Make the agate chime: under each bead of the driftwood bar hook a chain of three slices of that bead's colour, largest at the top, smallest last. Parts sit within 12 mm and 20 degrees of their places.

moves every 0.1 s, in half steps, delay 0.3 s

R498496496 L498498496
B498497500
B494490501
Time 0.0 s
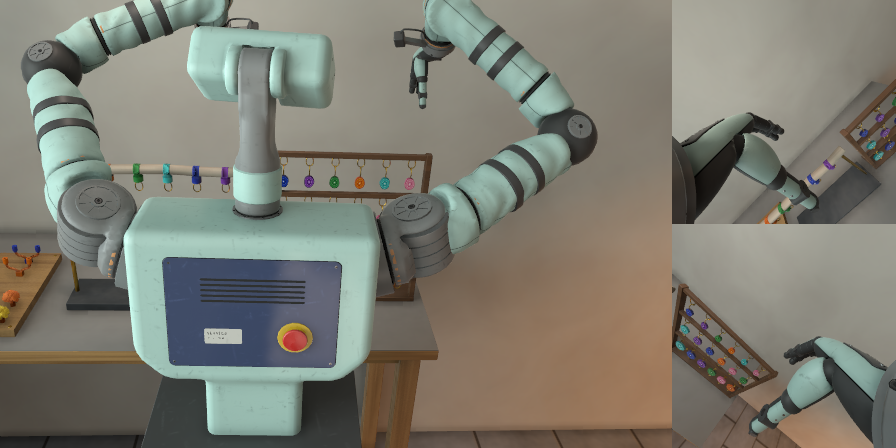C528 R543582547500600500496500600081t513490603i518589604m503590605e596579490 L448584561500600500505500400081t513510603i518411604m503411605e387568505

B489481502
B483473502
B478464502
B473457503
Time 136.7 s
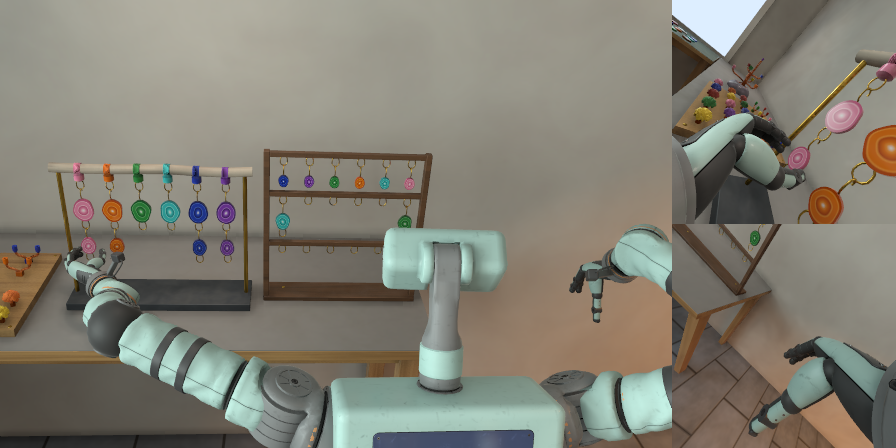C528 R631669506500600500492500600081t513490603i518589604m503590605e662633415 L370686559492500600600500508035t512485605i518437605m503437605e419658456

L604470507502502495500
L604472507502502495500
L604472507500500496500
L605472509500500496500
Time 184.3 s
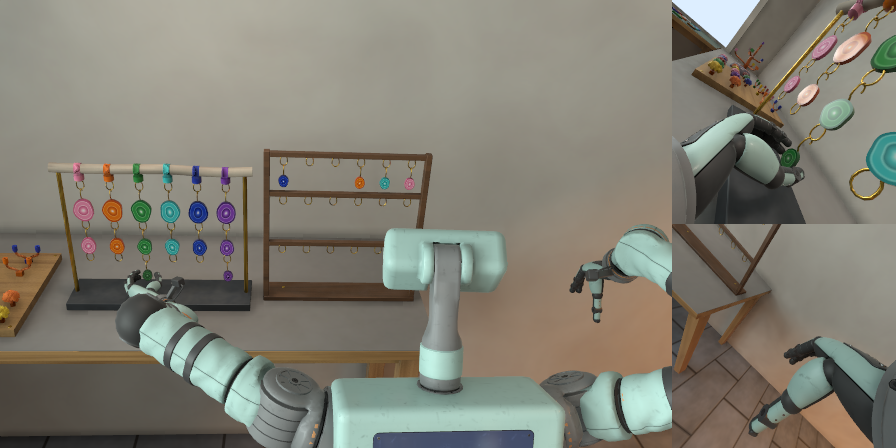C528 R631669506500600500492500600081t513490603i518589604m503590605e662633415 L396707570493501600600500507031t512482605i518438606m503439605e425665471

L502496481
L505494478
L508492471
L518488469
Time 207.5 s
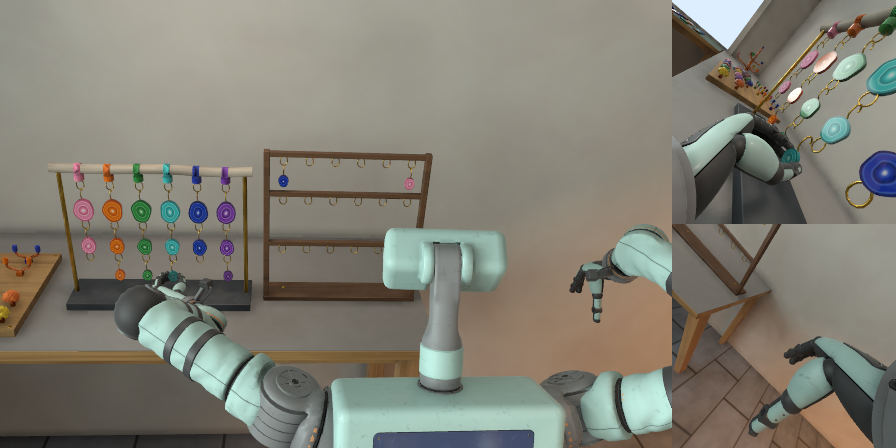C528 R631669506500600500492500600081t513490603i518589604m503590605e662633415 L413704565493500600600500507016t513476604i518447606m503447605e425660470

hold
L502496499
hold
L502496499
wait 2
L498498505
L495498513
L496498515
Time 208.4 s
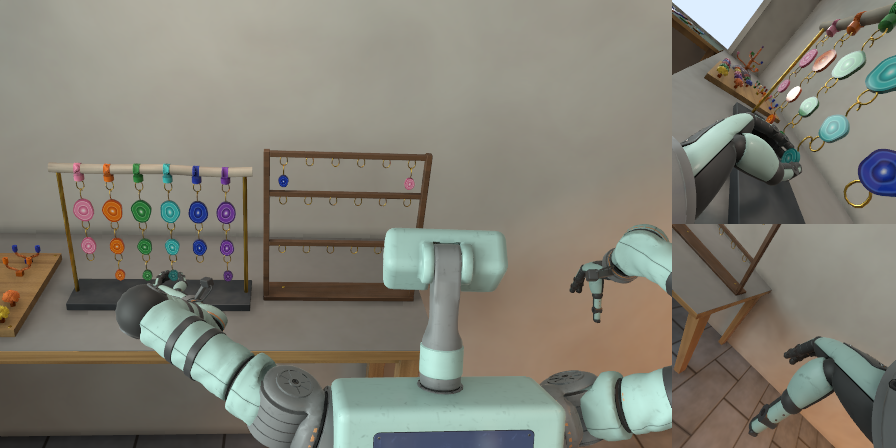C528 R631669506500600500492500600081t513490603i518589604m503590605e662633415 L413704566493500600600500507016t513476604i518447606m503447605e425660470

L498498514i499511496
L501498511
L500500509
L500506504
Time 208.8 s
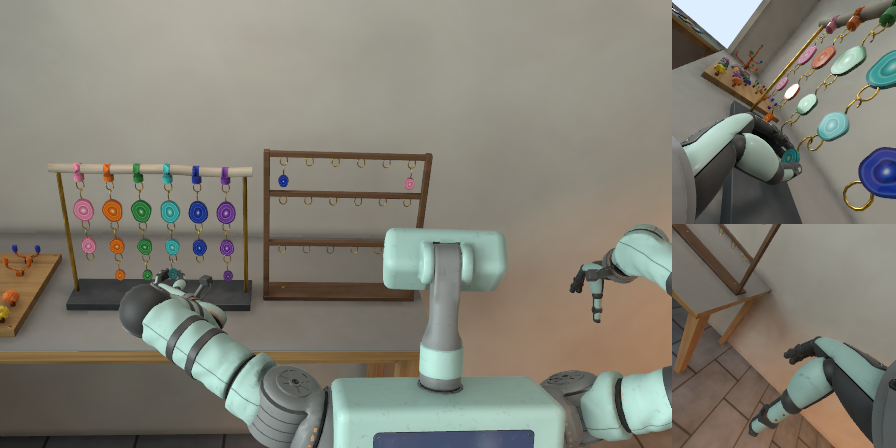C528 R631669506500600500492500600081t513490603i518589604m503590605e662633415 L412704569493500600600500507016t513476604i518447606m503447605e426661472

L500510500t502489497i499509497m500502499
L501508497t502491498i499508498m500502500
L501504497
hold
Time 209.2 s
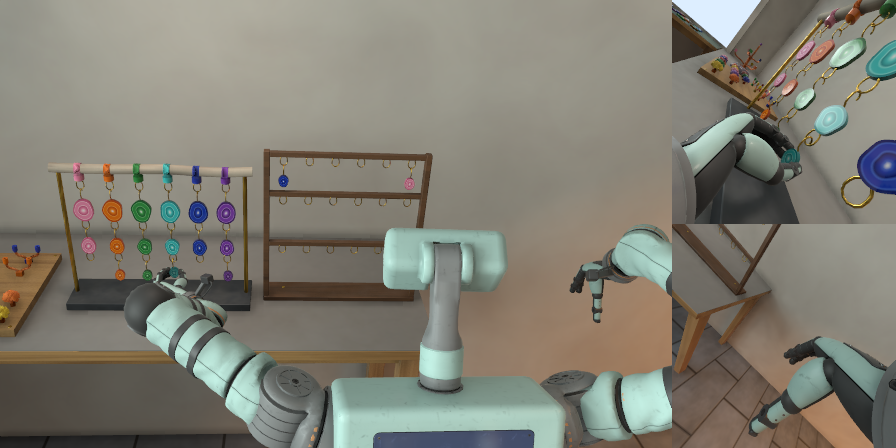C528 R631669506500600500492500600081t513490603i518589604m503590605e662633415 L412706571493500600600500507016t513476604i518448605m503447605e428662474

hold
hold
Lt500495499i500504499m500501500
Lt500499500i500499500m500499500
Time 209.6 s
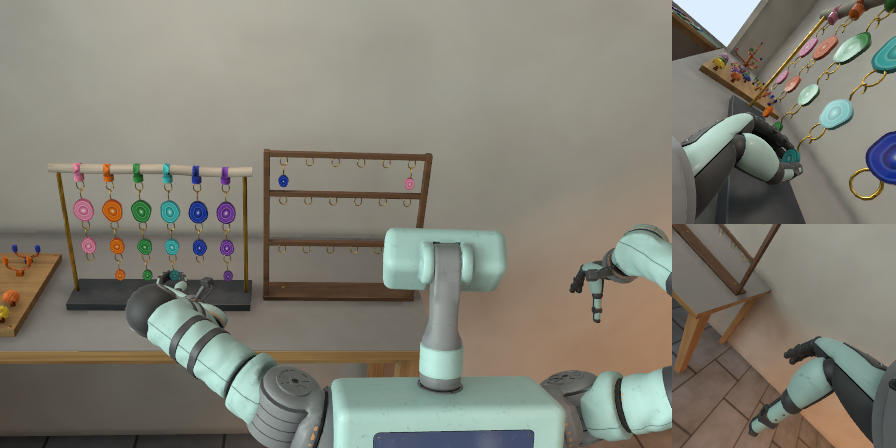C528 R631669506500600500492500600081t513490603i518589604m503590605e662633415 L412707571493500600600500507017t513476605i518447606m503447605e428663475

Lt500501500
Lt500502500i500499500m500498500
Lt500502500i500498500m500498500
Lt500503500i500497500m500497500
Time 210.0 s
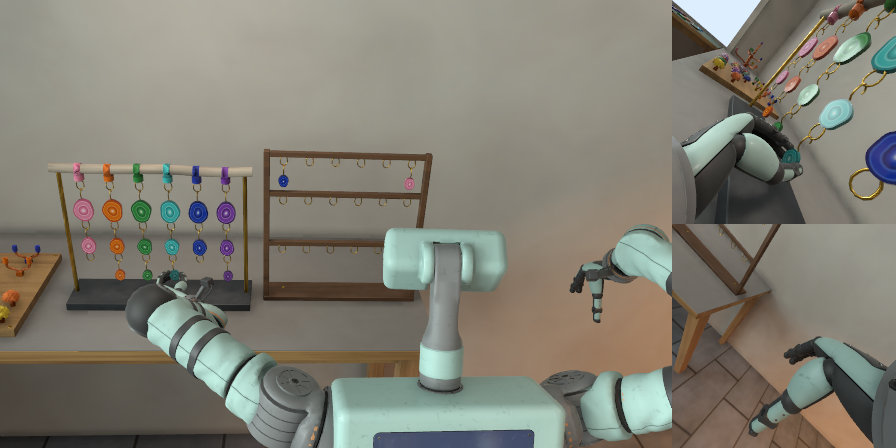C528 R631669506500600500492500600081t513490603i518589604m503590605e662633415 L412707571493500600600500507019t513477605i518446606m503446605e428663475

Lt500503500i500494500m500495500
Lt500502500i500496500
hold
Lm501499500
